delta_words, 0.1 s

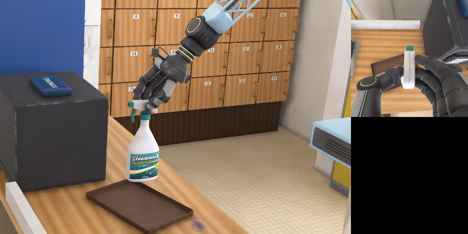R -44 565 1747, -56 80 -22, -40 -2 92, 18, tips 0 -22 175, 30 19 178, 0 19 178, -30 20 178. Camera 888, 3 33 94, 100 -8 0

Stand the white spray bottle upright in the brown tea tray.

R right 11 down 1 near 44 ccw 4 close 15t500520492i500490496m500489496r500489496
